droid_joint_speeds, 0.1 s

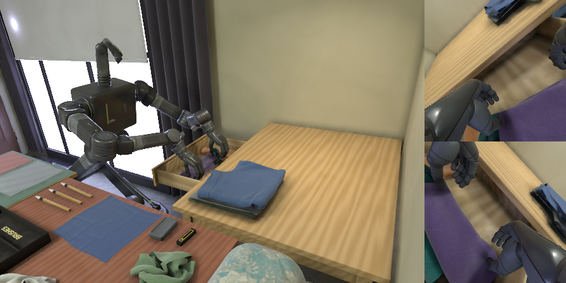R joints 87 18 -96 90 -133 65 -113, 554 17 709, -8 -2 -100, 96 28 -8, 34, tips 15 22 124, 21 71 125, 4 71 125, -13 72 122, -28 74 109. L joints 49 33 -36 100 31 -86 35, 572 211 729, -8 0 -100, -100 0 8, 34, tips 15 -22 124, 21 -71 125, 4 -71 125, -13 -72 122, -28 -74 110. Torso joints 172. Base. Camera 1313 -963 1413, -50 77 -40, 85 52 -7

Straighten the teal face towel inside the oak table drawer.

[0.09, 0.03, 0.04, 0.12, -0.01, 0.08, 0.04, 0.62, -0.001, -0.012, 0.000, 0.000, 0.013, 0.000, 0.000, 0.019, 0.000, 0.000, 0.021, 0.000, 0.000, 0.015, 0.000, 0.05, 0.03, 0.04, 0.08, 0.01, -0.05, 0.00, 0.62, -0.001, 0.012, 0.000, 0.000, -0.019, 0.000, 0.000, -0.016, 0.000, 0.000, -0.015, 0.000, 0.000, -0.013, 0.000, 0.000, 0.000, 0.000, 0.00]
